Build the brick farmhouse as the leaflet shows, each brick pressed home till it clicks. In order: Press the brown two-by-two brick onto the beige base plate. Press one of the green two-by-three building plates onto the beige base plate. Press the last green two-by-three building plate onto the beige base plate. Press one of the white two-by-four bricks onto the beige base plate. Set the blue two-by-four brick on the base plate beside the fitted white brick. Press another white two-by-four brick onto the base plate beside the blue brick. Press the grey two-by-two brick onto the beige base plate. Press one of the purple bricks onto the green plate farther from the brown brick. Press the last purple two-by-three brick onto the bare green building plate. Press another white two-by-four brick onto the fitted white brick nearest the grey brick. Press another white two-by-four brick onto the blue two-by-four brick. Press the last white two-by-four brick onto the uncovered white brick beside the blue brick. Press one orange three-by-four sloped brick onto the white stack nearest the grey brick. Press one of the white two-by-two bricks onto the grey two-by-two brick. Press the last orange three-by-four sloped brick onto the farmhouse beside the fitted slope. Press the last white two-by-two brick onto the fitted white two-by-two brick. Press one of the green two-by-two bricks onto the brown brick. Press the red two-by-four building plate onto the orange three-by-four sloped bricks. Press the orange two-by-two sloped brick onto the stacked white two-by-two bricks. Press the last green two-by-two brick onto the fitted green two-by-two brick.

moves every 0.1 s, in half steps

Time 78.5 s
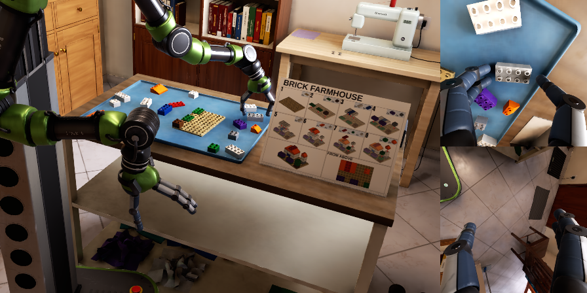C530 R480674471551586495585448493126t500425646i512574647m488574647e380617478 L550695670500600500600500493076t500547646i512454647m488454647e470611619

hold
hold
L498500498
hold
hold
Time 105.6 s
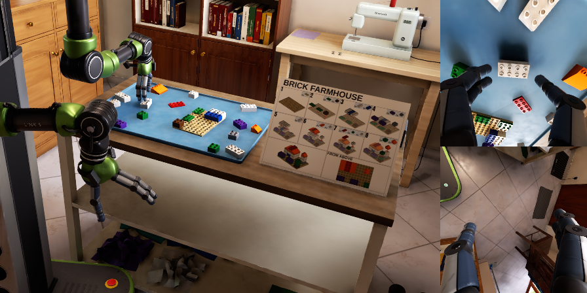C530 R456674477551586495585448493126t500425646i512574647m488574647e356617485 L438689687500600500515500599072t500545645i512456647m488456646e404627590

L502520498t500502500i500498500m500498500
L505538497500500502500
L504548499
L502544498
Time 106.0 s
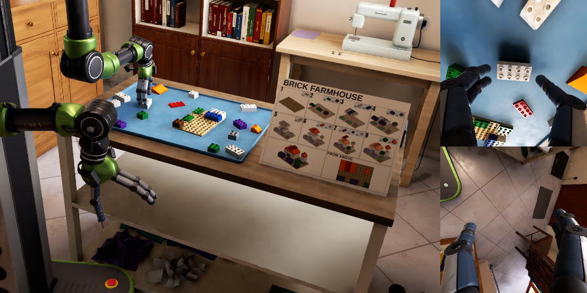C530 R456674477552586495585448493126t500425646i512574647m488574647e356617485 L439694687500600500515500599075t500547645i512454647m488454646e404627590

L500528498
hold
hold
hold
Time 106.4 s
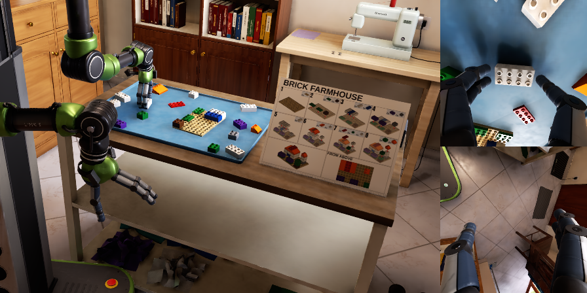C530 R456674477552586495585448493126t500425646i512574647m488574647e356617485 L439697687500600500515500599076t500547645i512454647m488454646e405627591

hold
Lt500494500i500505500m500505500
hold
Li500505500m500505500
Lt500495500i500505500m500505500
